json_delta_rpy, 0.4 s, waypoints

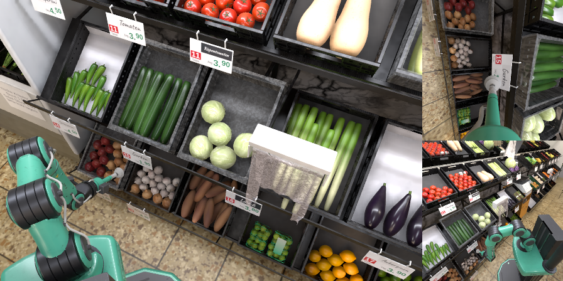R 503 -120 794, 56 -56 -61, 50 -36 79, 40. Camera -293 -276 2028, 55 -17 -82, -32 -95 -2

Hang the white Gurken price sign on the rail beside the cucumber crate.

{"arm": {"position": {"x": -1.7, "y": 1.7, "z": 0.7}, "rotation": {"roll": 0.7, "pitch": 0.8, "yaw": 0.0}}}
